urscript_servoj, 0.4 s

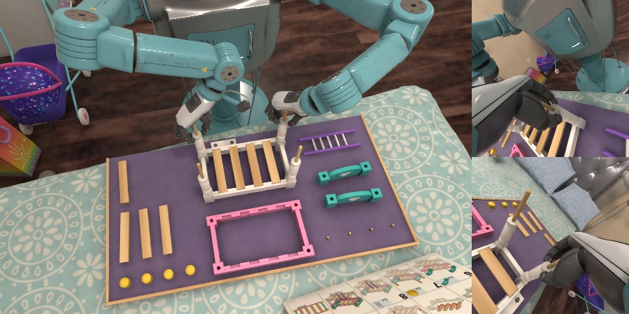R joints 135 12 -111 111 101 -104 166, 477 -114 166, 1 0 -100, 25 -97 0, 19, tips 14 29 125, 24 64 125, 6 63 125. L joints 111 40 -88 98 128 -81 -71, 480 119 166, 0 0 -100, 61 80 0, 20, tips 16 -29 124, 24 -64 126, 6 -64 125. Torso joints 122. Base. Camera 916 -65 876, -45 5 -89, 18 98 -3
servoj([2.3570, 0.2164, -1.9379, 1.9383, 1.7623, -1.8142, 2.8980]) # right
rq_move(203) # right
set_thumb([0.014, 0.029, 0.125]) # right
set_index([0.024, 0.064, 0.125]) # right
set_middle([0.006, 0.063, 0.125]) # right
servoj([1.9459, 0.6996, -1.5430, 1.7065, 2.2267, -1.4050, -1.2477]) # left
rq_move(203) # left
set_thumb([0.016, -0.029, 0.124]) # left
set_index([0.024, -0.064, 0.126]) # left
set_middle([0.006, -0.064, 0.125]) # left
set_torso([0.122])
set_base([0.000, 0.000, 0.0000])

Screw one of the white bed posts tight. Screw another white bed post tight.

servoj([2.4414, 0.4138, -1.9662, 2.2888, 1.3601, -1.5572, 2.3126]) # right
rq_move(174) # right
set_thumb([0.015, 0.024, 0.124]) # right
set_index([0.024, 0.070, 0.125]) # right
set_middle([0.006, 0.070, 0.125]) # right
servoj([2.0705, 0.9369, -1.6709, 2.0901, 1.8549, -0.9334, -0.2934]) # left
rq_move(174) # left
set_thumb([0.016, -0.024, 0.124]) # left
set_index([0.023, -0.070, 0.126]) # left
set_middle([0.006, -0.070, 0.125]) # left
set_torso([0.121])
